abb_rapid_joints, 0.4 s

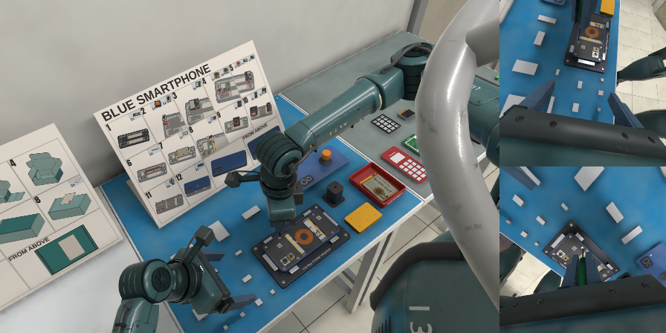R joints 76 40 -93 112 -105 83 -151, 397 -135 887, 0 -1 -100, 70 -72 1, 12. L joints 46 31 -63 97 85 -69 -55, 403 9 867, -17 -62 -76, -97 26 0, 100. Torso joints 424. Base. Camera 151 191 1525, 46 -48 -75, -77 -64 -7
T_ROB_R: MoveAbsJ [76.1,39.9,-93.2,112.0,-104.8,83.2,-150.9], vmax, fine, tool0;
T_ROB_R: g_MoveTo 12.2;
T_ROB_L: MoveAbsJ [45.6,31.4,-62.6,97.2,85.3,-69.3,-54.6], vmax, fine, tool0;
T_ROB_L: g_MoveTo 99.9;
Set_torso [424.1];
Set_base [0.0,0.0,0.0];

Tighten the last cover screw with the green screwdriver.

T_ROB_R: MoveAbsJ [75.4,39.8,-93.6,111.7,-105.5,82.6,-150.9], vmax, fine, tool0;
T_ROB_R: g_MoveTo 0.0;
T_ROB_L: MoveAbsJ [45.6,31.4,-62.6,97.1,85.3,-69.3,-54.6], vmax, fine, tool0;
Set_base [0.1,0.0,0.0];
